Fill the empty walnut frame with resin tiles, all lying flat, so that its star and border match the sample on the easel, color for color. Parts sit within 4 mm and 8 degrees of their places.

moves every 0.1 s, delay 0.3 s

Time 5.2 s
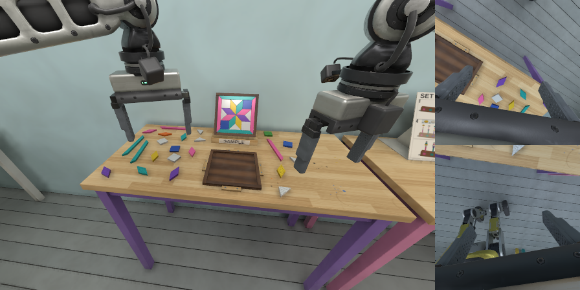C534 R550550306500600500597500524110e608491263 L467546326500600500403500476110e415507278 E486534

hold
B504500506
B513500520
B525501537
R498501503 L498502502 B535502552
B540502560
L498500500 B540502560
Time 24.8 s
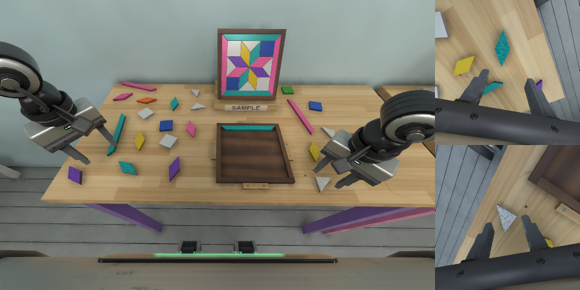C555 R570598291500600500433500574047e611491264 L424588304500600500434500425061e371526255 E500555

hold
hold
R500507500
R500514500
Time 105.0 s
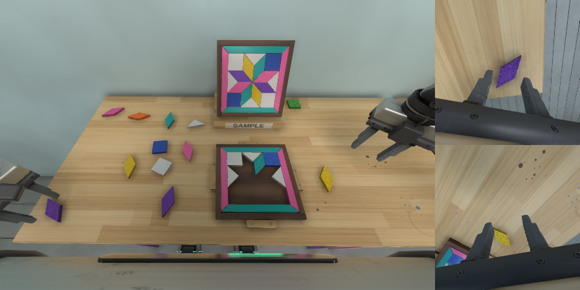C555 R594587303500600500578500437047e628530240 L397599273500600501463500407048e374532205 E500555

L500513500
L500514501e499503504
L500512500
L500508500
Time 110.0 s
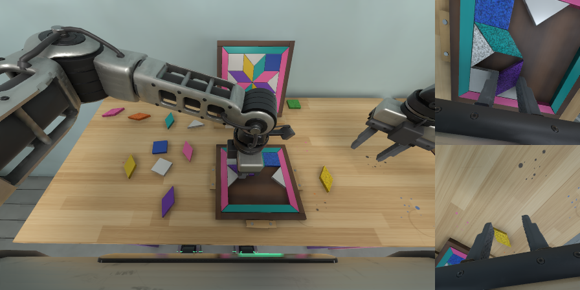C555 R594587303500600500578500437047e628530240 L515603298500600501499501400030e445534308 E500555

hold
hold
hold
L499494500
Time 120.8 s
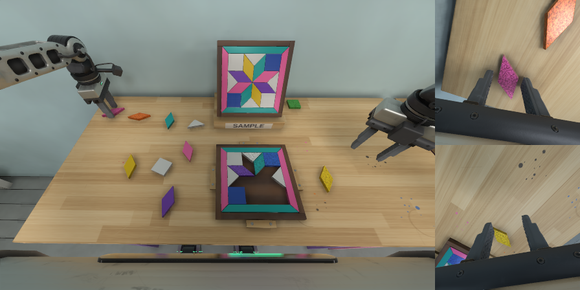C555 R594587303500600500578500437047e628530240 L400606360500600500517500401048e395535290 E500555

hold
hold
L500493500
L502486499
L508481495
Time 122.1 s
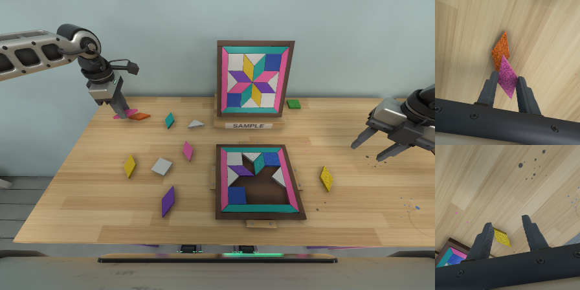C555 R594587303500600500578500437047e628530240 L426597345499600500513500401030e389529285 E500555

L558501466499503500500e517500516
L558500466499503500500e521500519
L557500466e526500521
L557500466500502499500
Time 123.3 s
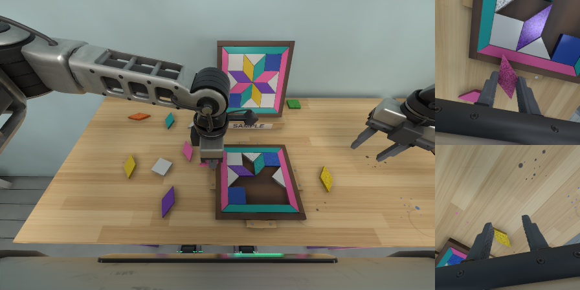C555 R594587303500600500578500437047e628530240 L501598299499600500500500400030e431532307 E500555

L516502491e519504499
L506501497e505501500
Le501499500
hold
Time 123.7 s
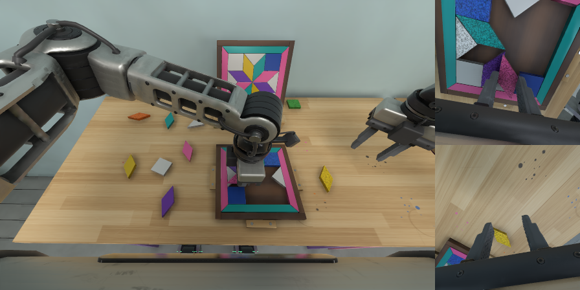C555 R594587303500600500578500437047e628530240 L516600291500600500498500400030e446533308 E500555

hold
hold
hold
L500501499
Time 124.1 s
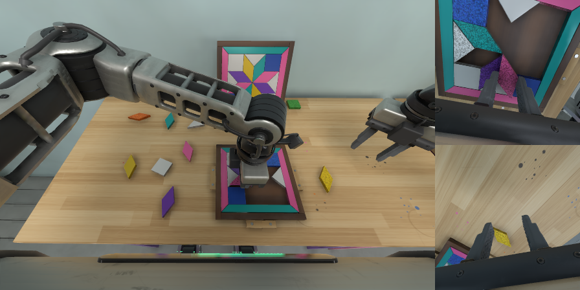C555 R594587303500600500578500437047e628530240 L516600291500600500498500400030e447533308 E500555

L499503499
L499505500
L500505500
L500505500
L498504500
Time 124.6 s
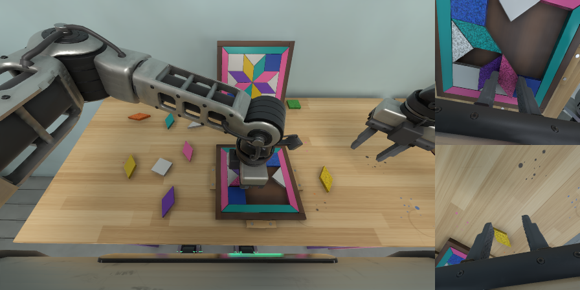C555 R594587303500600500578500437047e628530240 L516601290500600500498500400030e447534308 E500555

L498502500500499500500
L499501500
L500500500500500500510
L500500500500500500508
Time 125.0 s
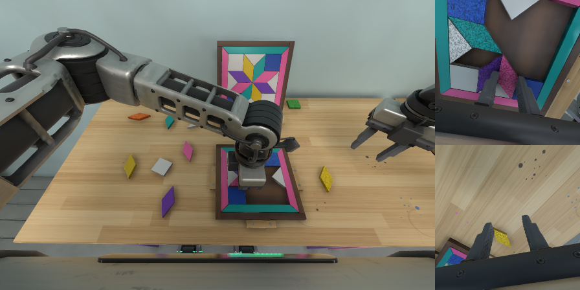C555 R594587303500600500578500437047e628530240 L515603290500600500499500400030e446535308 E500555

hold
hold
hold
hold
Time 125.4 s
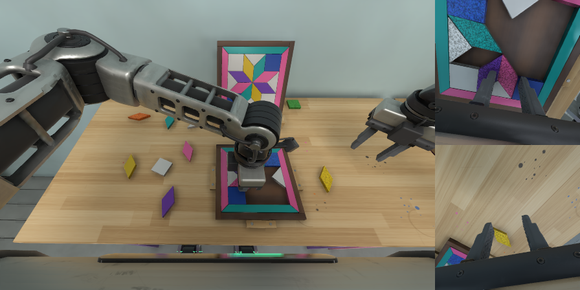C555 R594587303500600500578500437047e628530240 L515603290500600500499500400038e446535308 E500555

L500494500
L499488501500500500509
L495485508500499499500
L488484518500498498500
L478488534500496497500
L468494548500494495500
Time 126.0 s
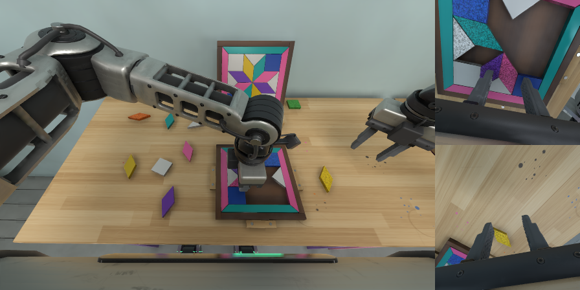C555 R594587303500600500578500437047e628530240 L514599292501600500500500400047e444533308 E500555

L463498556500493494500
L462500558501492494500
L462503559501492494500
L462506558501493494500
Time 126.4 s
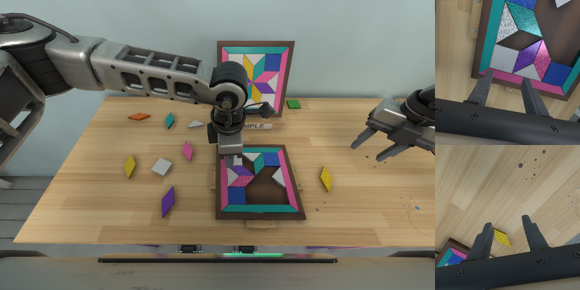C555 R594587303500600500578500437047e628530240 L504595308507600500507500400047e432531307 E500555

L464508555501493494500
L468508548502494495500
L478506532502496497500
L489504517501498498500
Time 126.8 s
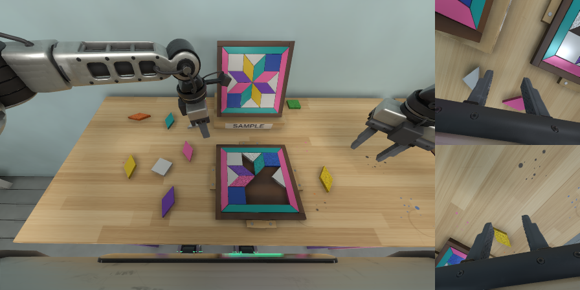C555 R594587303500600500578500437047e628530240 L485597336517599502519499402047e413534302 E500555

L497502507
hold
hold
hold
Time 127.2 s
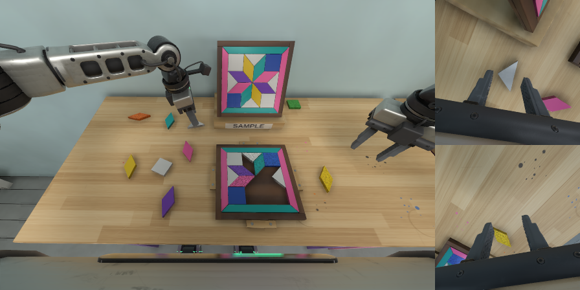C555 R594587303500600500578500437047e628530240 L479599346520598504523500403047e411536300 E500555

hold
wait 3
L500506499
L500512499
L500514500
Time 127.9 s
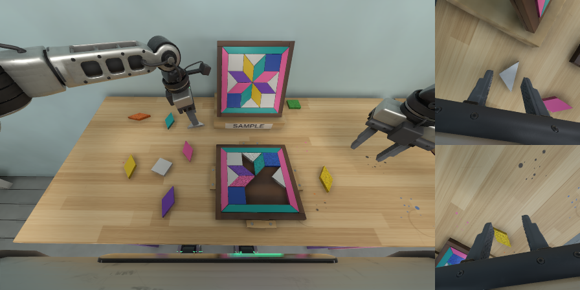C555 R594587303500600500578500437047e628530240 L479599346520598505523500403047e411536300 E500555

L500512500
L500508500
L500504500
hold
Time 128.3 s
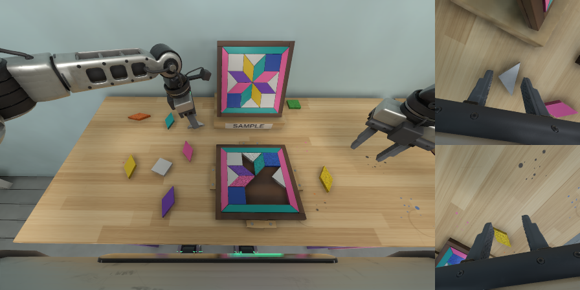C555 R594587303500600500578500437047e628530240 L479605346520598504523500403047e411539300 E500555

hold
L500500500500500500471
hold
hold
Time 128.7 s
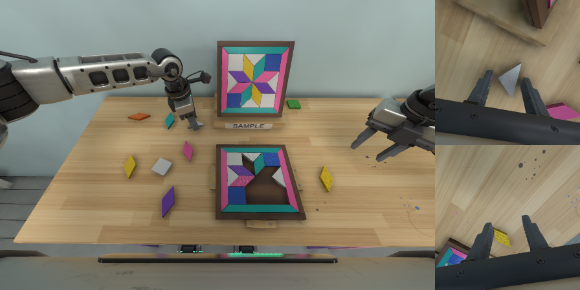C555 R594587303500600500578500437047e628530240 L479606346520598505523500403047e411539300 E500555

hold
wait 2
L500494500
L501487498
L506481492
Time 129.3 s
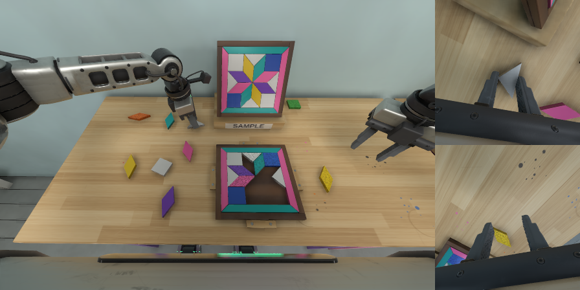C555 R594587303500600500578500437047e628530240 L479606346520598505523500403030e411539300 E500555

L512480483500501500500
L523486467500504500500
L532493453500505500500
L538498445500506500500e515496507
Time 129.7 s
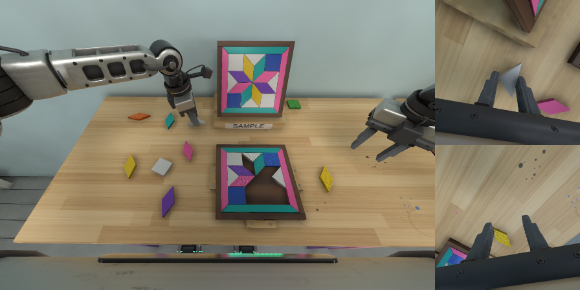C555 R594587303500600500578500437047e628530240 L482599342520598505522500402030e411536300 E500555

L540499443499506500500
L540500443499506500500
L540500442499506500500
L540502442499506500500
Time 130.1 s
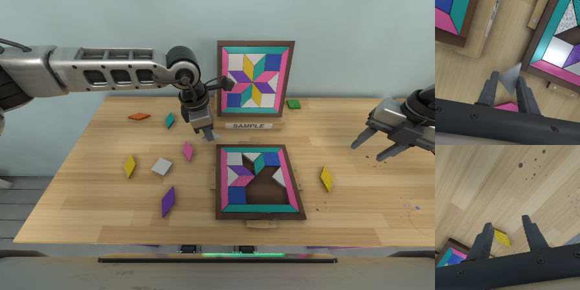C555 R594587303500600500578500437047e628530240 L497596319520598503514500401030e416534303 E500555

L539505443500506500500
L536506447500506500500
L532507454500505500500
L522505469500503499500
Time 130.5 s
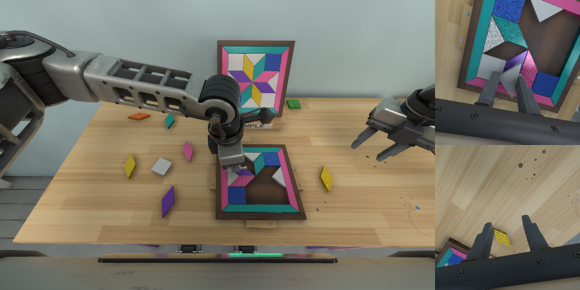C555 R594587303500600500578500437047e628530240 L515598294520598501505500400030e433536307 E500555

L512502483
L504501493
hold
hold
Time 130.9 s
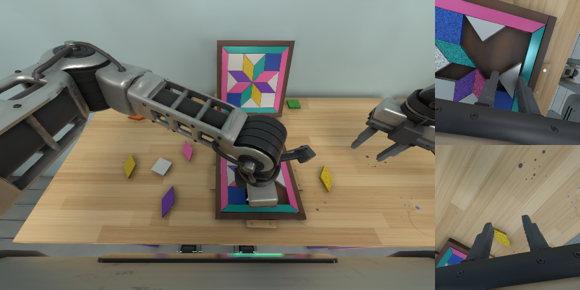C555 R594587303500600500578500437047e628530240 L525600279521598500500500400030e447539307 E500555

hold
hold
hold
L500500501
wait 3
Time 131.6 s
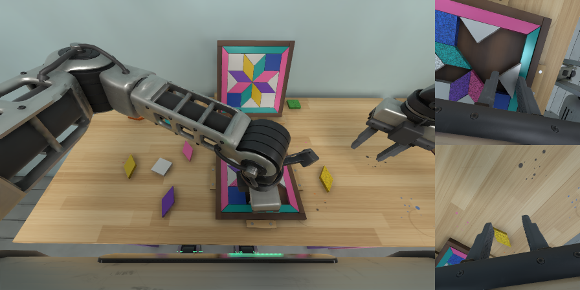C555 R594587303500600500578500437047e628530240 L525600279521598500500500400030e448539307 E500555

L500501500
L499503500
L499505500
L500505500
L500504500
L500503499
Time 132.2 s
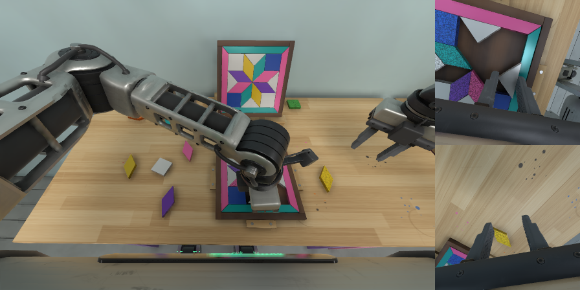C555 R594587303500600500578500437047e628530240 L525601279521598500500500400030e447540307 E500555

hold
hold
L500500500500501500510
L500500500500501500509
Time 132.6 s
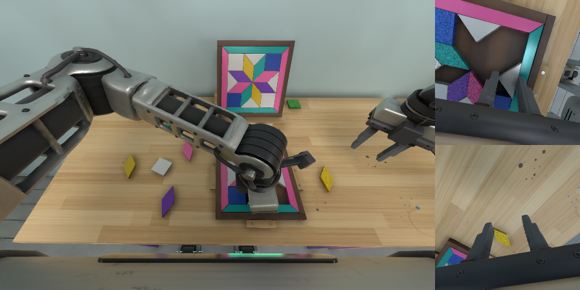C555 R594587303500600500578500437047e628530240 L525602279521598500500500400030e447540307 E500555

L500500500
hold
hold
hold
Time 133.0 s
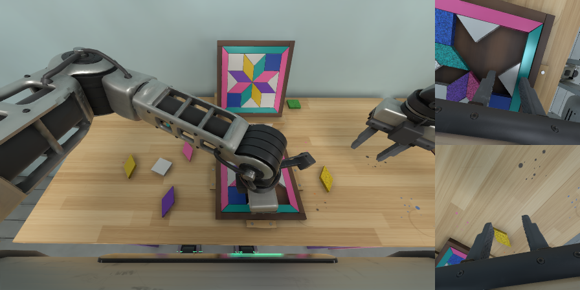C555 R594587303500600500578500437047e628530240 L525602279521598500499500400039e447541307 E500555

L500495500
L499489500500499501522
L492485503500495501500
L482484507500491501500
L466489513499484503500e469489501
L453495518499477504500e458490498
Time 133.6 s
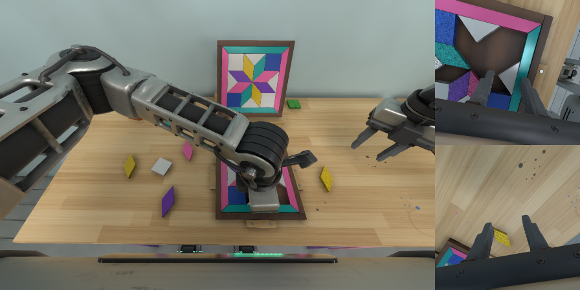C555 R594587303500600500578500437047e628530240 L524599279520598500500500400061e446538307 E500555

L445498520499473505500e451493494
L442500520498472505500e447494489
L442500521497471505500
L442501521497471505500
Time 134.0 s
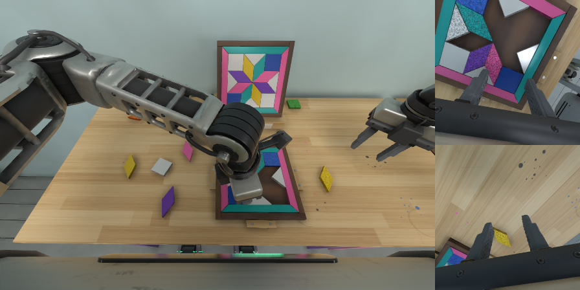C555 R594587303500600500578500437047e628531240 L508595285515599504528500404061e429534307 E500555

L442503520497471505500
L442506519496472505500
L447508518496474504500
L454508516497477503500
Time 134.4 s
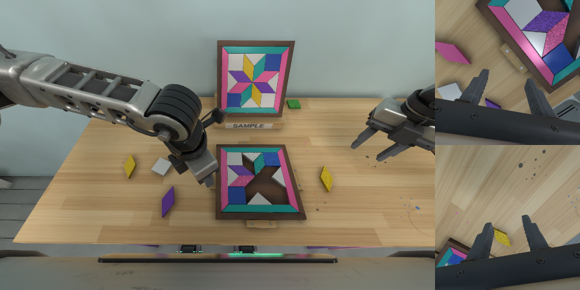C555 R594587303500600500578500437047e628530240 L482595294506600505567499425061e405533297 E500555

L468506510498484502500
L483504505499492501500
L494502503
hold
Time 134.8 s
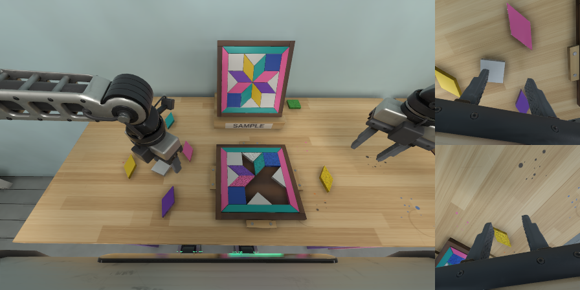C555 R594587303500600500578500437047e628530240 L461598302501600501589500455061e390533286 E500555

L500500500500500500500
hold
L500501500
L500506500
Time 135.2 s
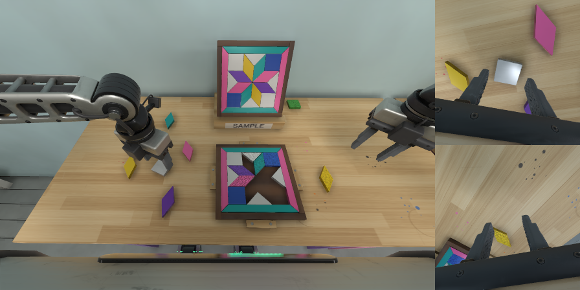C555 R594587303500600500578500437047e628530240 L458599302500600500591500459061e389534285 E500555

L500512500e503502502
L500513500
L500511500
L501508499
L500504500
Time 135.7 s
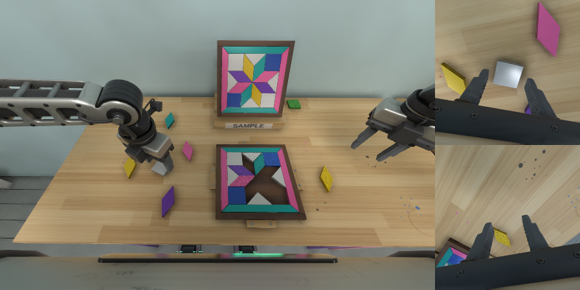C555 R594587303500600500578500437047e628530240 L458603303500600500591500459061e389534285 E500555

hold
hold
L500500500500500500471
hold
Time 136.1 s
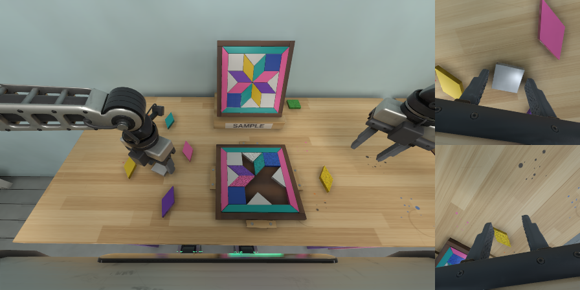C555 R594587303500600500578500437047e628530240 L458605302500600500591500459061e389536285 E500555

hold
hold
hold
hold
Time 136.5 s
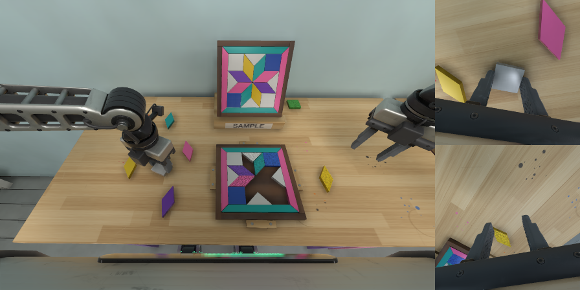C555 R594587303500600500578500437047e628530240 L458605302500600500591500459044e389536285 E500555

L500494500
L502487500
L508481498500499500500
L518480495500497500500
L534486491500495501500
L548493487500493500500
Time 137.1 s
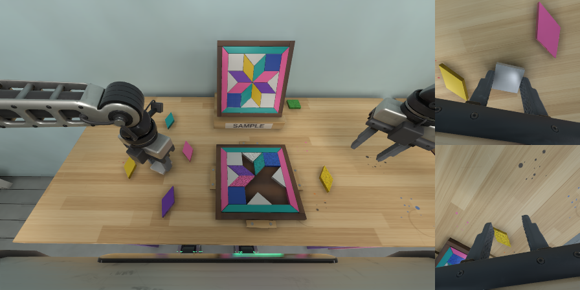C555 R594587303500600500578500437047e628530240 L459601302500600500591500459044e390534286 E500555

L556497485500492500500e552502535
L558499484500491500500e558502532
L558500484500491500500
L558500484500491499500
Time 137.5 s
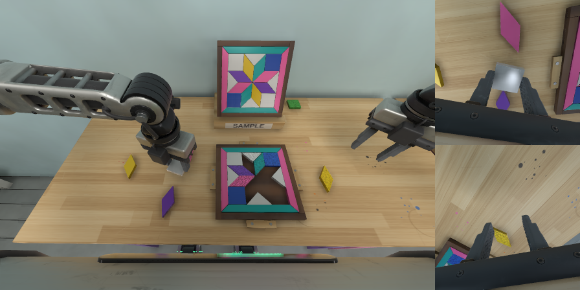C555 R594587303500600500578500437047e628530240 L478596297500600500595500468044e407534299 E500555

L559500484500492499500
L559501484500492499500
L559502484500491499500
L558504484500491499500
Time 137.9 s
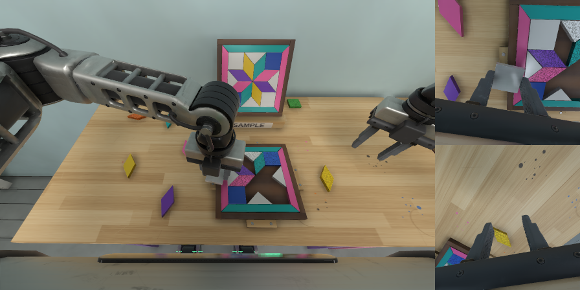C555 R594586303500600500578500437047e628530240 L504596290499600500598501481044e435535307 E500555

L554506485500492499500
L547507487500493499500
L532506492500495499500
L517504497
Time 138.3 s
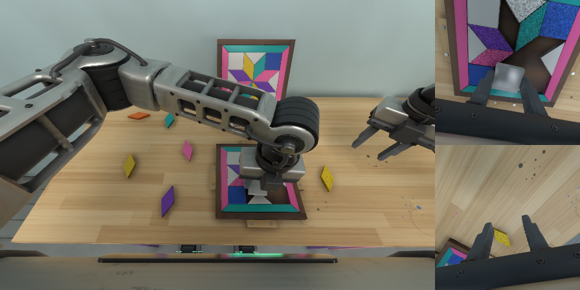C555 R594586303500600500578500437047e628530240 L529597283499600500600501494044e461538305 E500555

L506502499
L501500500
hold
hold
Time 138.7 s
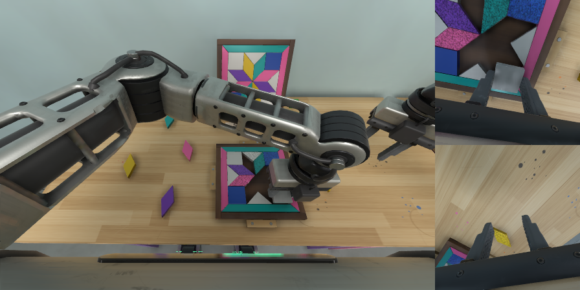C555 R594586303500600500578500437047e628530240 L538599280500600500600500499044e470540302 E500555

hold
L500502500
L500504500
L500505500
L500505500
L500499500
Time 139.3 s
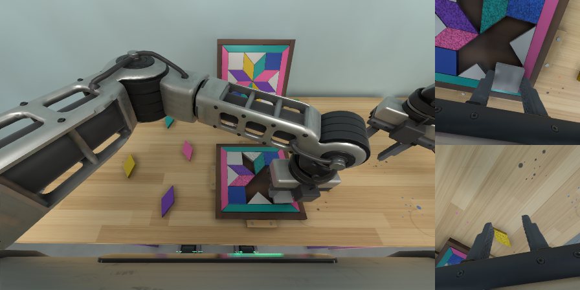C555 R594586303500600500578500437047e628530240 L538599280500600500600500499044e470540302 E500555

L499497500
hold
hold
hold
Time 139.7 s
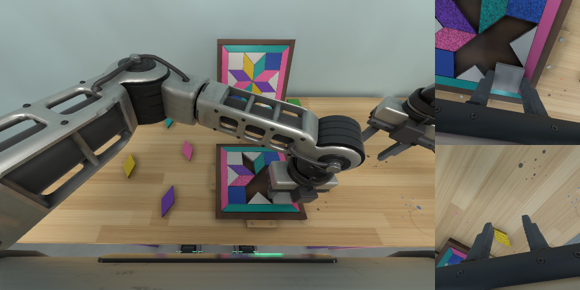C555 R594586303500600500578500437047e628530240 L538600280500600500600500499044e470540302 E500555

hold
L500498500
L500496500501499500500
L500496500
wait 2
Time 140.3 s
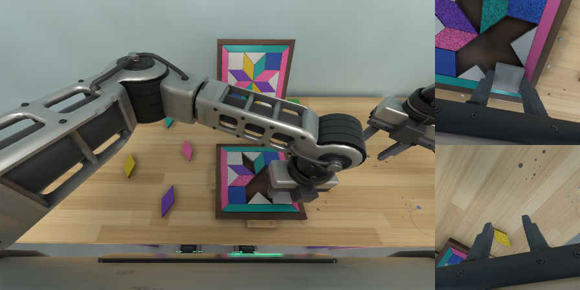C555 R594586303500600500578500437047e628530240 L538600280500600500600500499044e470540302 E500555

hold
L500502500
L501504500
L501505500
L500505500
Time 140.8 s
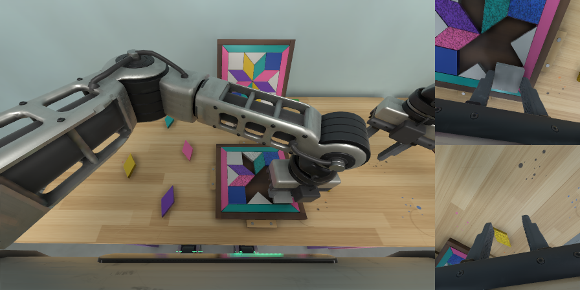C555 R594586303500600500578500437047e628530240 L538599280500600501600500500044e470539302 E500555

L500505500
L500504500
L500503500
hold
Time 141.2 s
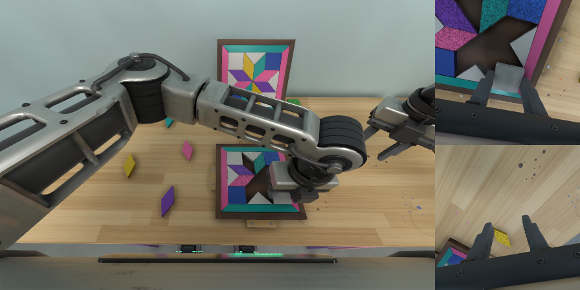C555 R594586303500600500578500437047e628530240 L538601280500600501600500500044e470541302 E500555

L500501500500500501510
L500500500500500501508
hold
hold
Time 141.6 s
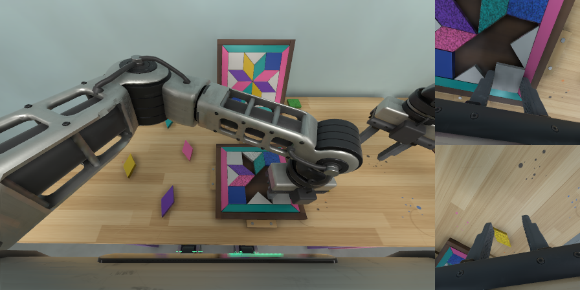C555 R594586303500600500578500437047e628530240 L538602280500600501600500500044e470541302 E500555

hold
hold
L500495500
L499489501500500500496
L493484506
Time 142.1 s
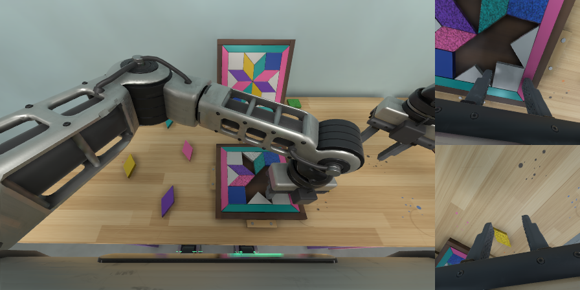C555 R594586303500600500578500437047e628530240 L538602280499600501600501500052e470541302 E500555

L484483513499502500500
L470488525500504500500
L457494535500506500500
L450498541500506500500
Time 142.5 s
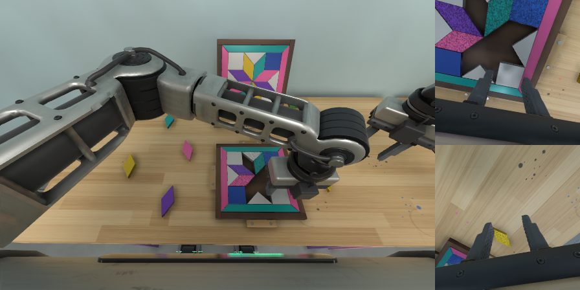C555 R594586303500600500578500437047e628530240 L535596283500600500600500498048e466538304 E500555

L448499543500507500500
L448500543500507500500
L448500543500507500500
L448500542500507501500
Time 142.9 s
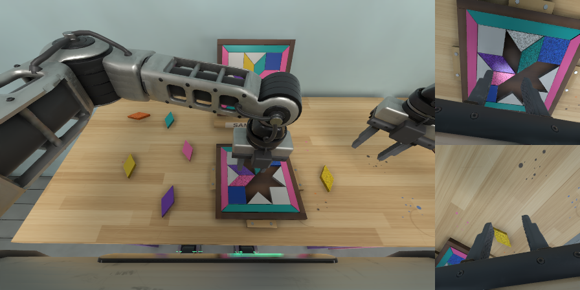C555 R594586303500600500578500437047e628530240 L514594300500600501599500489048e443535308 E500555

L448500542500507501500
L448500543500507500500
L448501544500506500500
L448503543500506501500
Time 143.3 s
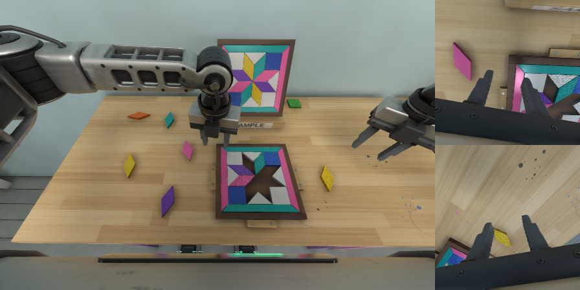C555 R594586303500600500578500437047e628530240 L492594319500600500598500478048e421534305 E500555

L449505542500507501500
L452507540500507500500
L458508535500506500500
L471507523501504500500
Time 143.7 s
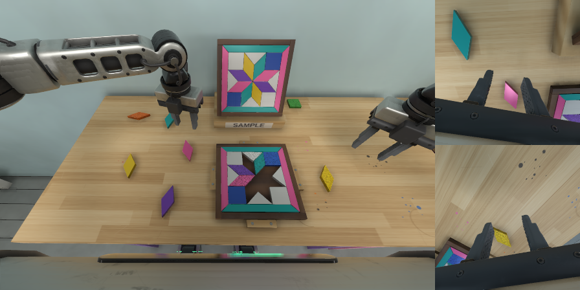C555 R594586303500600500578500437047e628530240 L469595338500600500595500469048e408534299 E500555

L485504512501502500500
L495501505
hold
hold
